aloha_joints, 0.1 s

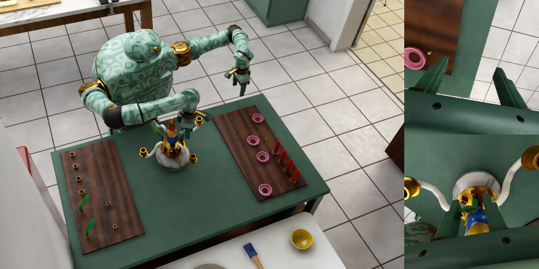R joints 132 11 -93 83 -104 116 -11, 516 -7 192, 0 0 -100, 71 -70 0, 34. L joints 114 87 -78 125 -128 135 -116, 394 398 123, 0 0 -100, -96 27 0, 70. Torso joints 177. Base. Camera 1358 -664 1509, -47 41 -78, 62 79 4
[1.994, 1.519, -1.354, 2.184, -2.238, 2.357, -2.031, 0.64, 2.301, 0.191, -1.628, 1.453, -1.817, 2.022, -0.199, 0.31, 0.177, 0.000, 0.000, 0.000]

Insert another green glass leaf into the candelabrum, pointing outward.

[1.994, 1.519, -1.354, 2.184, -2.238, 2.357, -2.031, 0.64, 2.286, 0.201, -1.624, 1.471, -1.821, 2.004, -0.183, 0.23, 0.177, 0.000, 0.000, 0.000]
